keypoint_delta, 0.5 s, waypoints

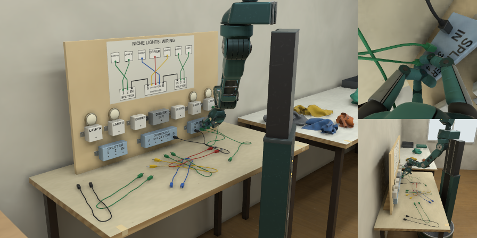R 163 674 2149, -41 80 44, -55 -60 58, 21, tips 0 29 107, 12 7 149, -11 6 148. Base. Camera 735, 0 28 96, 100 1 0

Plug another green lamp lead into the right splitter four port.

R498499500506508492493493506t500500498i509505498m491505498 B500500500
